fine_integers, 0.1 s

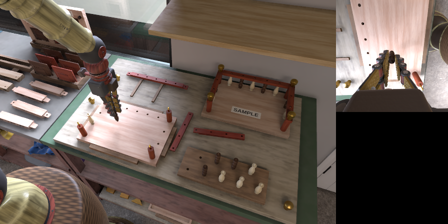R 452 -135 940, 0 -1 -100, -97 26 0, 14. Camera -93 -439 1623, 62 11 -77, 11 -99 -5
45199,-13508,94002,19074,-24868,63,1389

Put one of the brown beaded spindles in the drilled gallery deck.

47949,-8736,93744,19139,-24960,-18,722
